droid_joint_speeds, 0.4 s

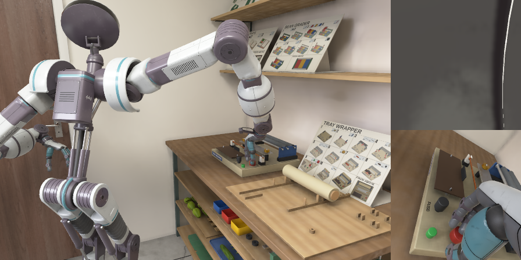R joints 55 117 -85 108 -7 19 85, 328 -699 903, 0 0 -100, 95 30 0, 29, tips 21 33 153, 33 84 155, 9 81 152. L joints -25 31 34 130 98 -102 -63, 154 341 844, -36 -28 -89, -25 95 -19, 93, tips 21 -1 153, 30 -115 154, 6 -115 154. Torso joints 497. Base. Camera -1045 -809 1397, 93 27 -24, 28 -96 -2

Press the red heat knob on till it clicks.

[0.01, -0.03, -0.02, -0.02, 0.01, -0.01, -0.02, 0.74, 0.000, 0.000, 0.000, 0.000, 0.000, 0.000, 0.000, 0.002, 0.003, 0.00, 0.00, 0.00, 0.00, 0.00, 0.00, 0.01, 0.22, 0.000, 0.000, 0.000, 0.000, 0.000, 0.000, 0.000, 0.000, 0.000, -0.001, 0.000, 0.000, 0.000]
